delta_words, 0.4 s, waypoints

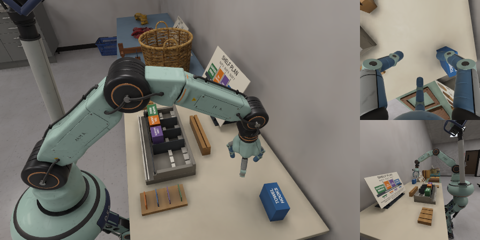R 212 648 490, 8 99 8, 69 0 -73, 78, tips 0 -47 147, 40 23 146, -41 23 146. Base. Camera 821, -2 66 75, 100 3 0

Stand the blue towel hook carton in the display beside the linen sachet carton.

R right 87 down 11 near 52 cw 32 tipright 2 close 1t500501499i500500500m500500500 B500500500
